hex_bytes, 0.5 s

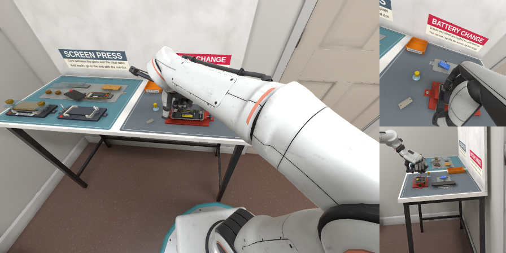R -81 407 497, -22 97 4, 36 5 93, 24, tips 24 35 155, 24 98 156, 9 62 105, -14 57 93, -31 55 84. Camera 457, 0 71 71, 100 0 0

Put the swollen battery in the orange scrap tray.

5D392D77D89D9544D7D37800800800800800800800800800800800800800800800
